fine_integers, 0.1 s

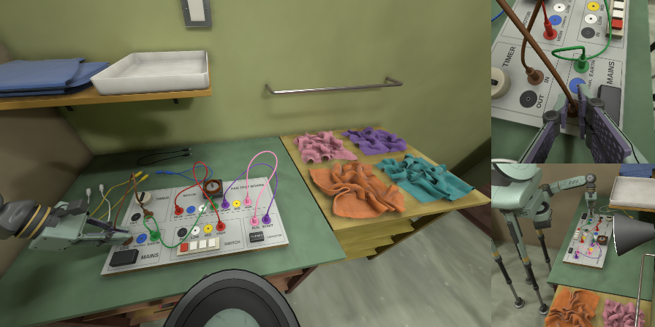R 488 285 67, 10 -55 -83, -99 -17 0, 12. Base. Camera 237 -15 513, 72 -13 -69, -18 -98 0
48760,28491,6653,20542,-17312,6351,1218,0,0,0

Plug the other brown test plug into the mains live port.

48761,28491,6153,20547,-17325,6350,681,-3,-11,0
